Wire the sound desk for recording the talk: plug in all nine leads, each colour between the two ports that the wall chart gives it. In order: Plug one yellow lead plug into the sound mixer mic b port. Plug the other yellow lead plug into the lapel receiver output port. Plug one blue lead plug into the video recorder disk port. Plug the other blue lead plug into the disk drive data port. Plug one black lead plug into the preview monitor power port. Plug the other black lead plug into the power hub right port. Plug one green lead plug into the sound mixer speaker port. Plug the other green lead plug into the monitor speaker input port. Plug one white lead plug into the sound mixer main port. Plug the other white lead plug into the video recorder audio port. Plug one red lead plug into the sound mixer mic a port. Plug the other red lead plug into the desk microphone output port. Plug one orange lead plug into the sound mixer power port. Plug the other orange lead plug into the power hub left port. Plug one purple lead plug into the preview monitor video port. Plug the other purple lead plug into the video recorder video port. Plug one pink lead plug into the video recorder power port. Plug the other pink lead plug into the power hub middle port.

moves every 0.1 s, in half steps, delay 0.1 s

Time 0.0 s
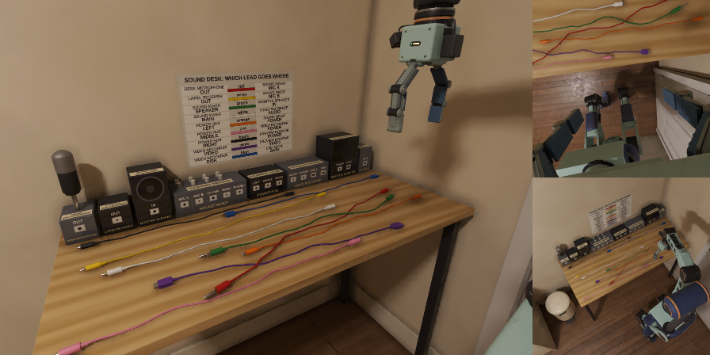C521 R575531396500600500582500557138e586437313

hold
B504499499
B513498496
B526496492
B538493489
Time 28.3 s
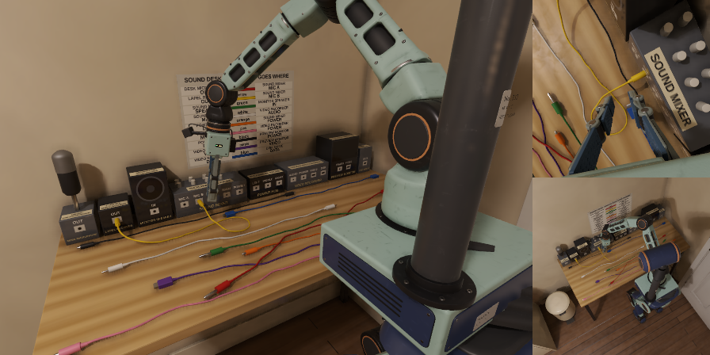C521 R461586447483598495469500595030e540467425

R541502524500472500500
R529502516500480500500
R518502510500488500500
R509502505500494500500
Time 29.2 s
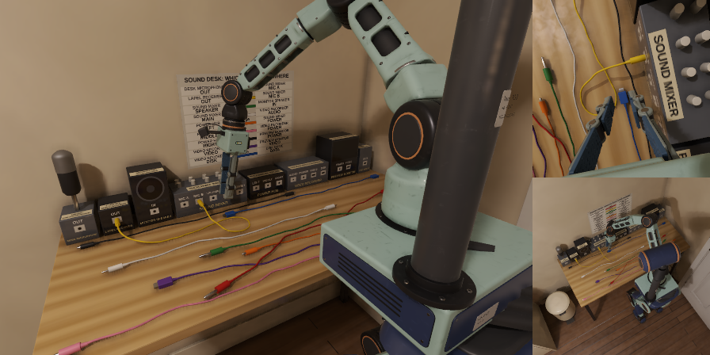C521 R468587451484598492453500588030e546469428

R537522521
R554534528e534514519
R558544529
R539554521
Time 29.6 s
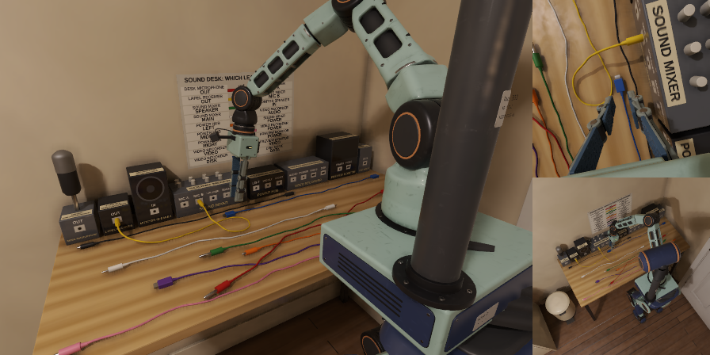C521 R479594456485599492453500588027e552471432

R515556507500502500500
R494544498
R483524493
R476510488
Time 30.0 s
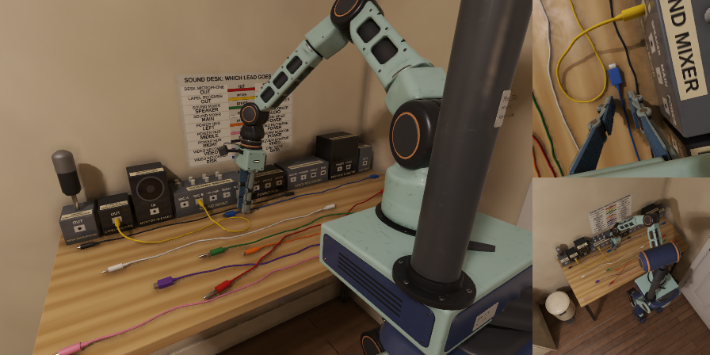C521 R479603456485598492454500589027e549476435

R473502485
R471500484
R473500485
R478502489
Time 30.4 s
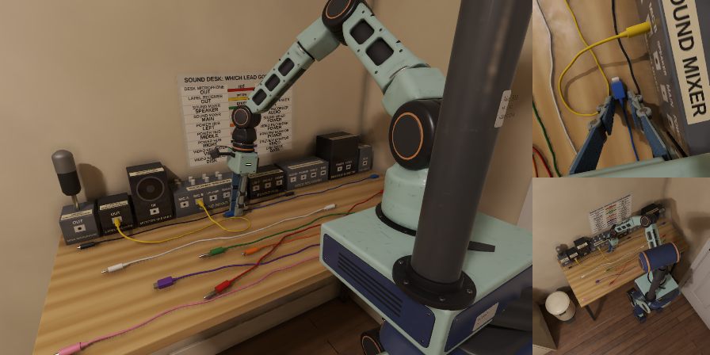C521 R473604453485599492454500589027e545477434

R487506494
hold
hold
R497506497500500500490
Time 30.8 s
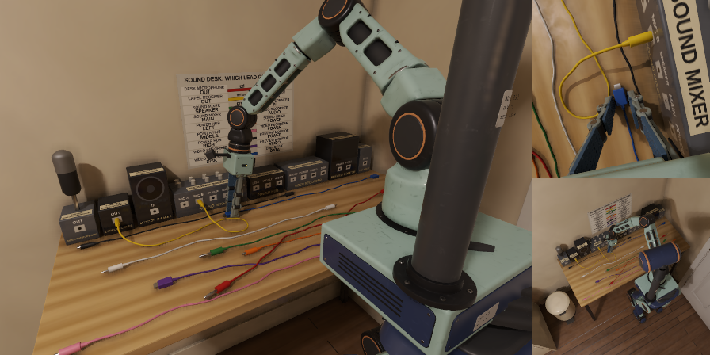C521 R472604452485599492454500589027e543477434

R497506497500500500490
R498504499499500502475
R500504500
hold
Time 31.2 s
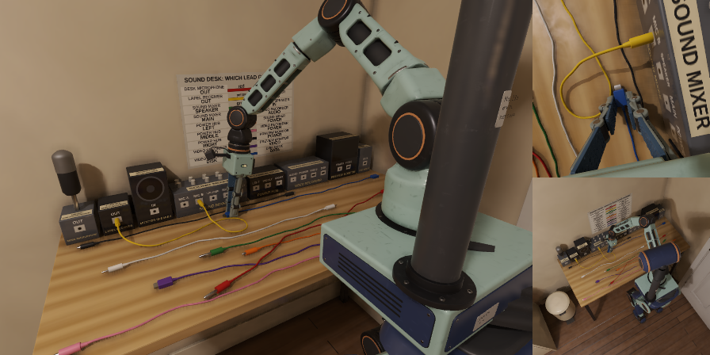C521 R471604452485598492454500589019e543477434

hold
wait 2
R507484504500504500500
R514460509500510500500
R523432514500516500500
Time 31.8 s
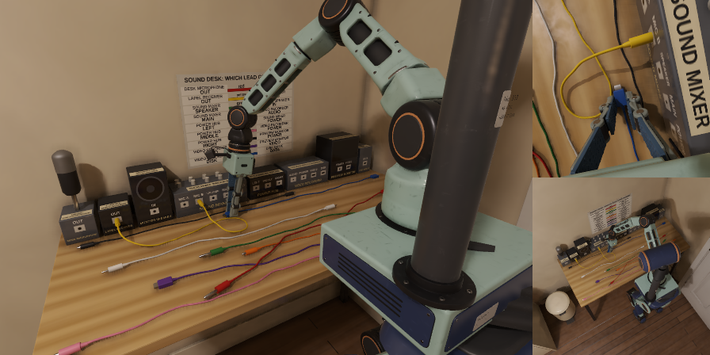C521 R472601453484598493456500590019e545474432

R530414516500522500500
R543410524500528500500
R554422528498530499500
R563444533498534499500
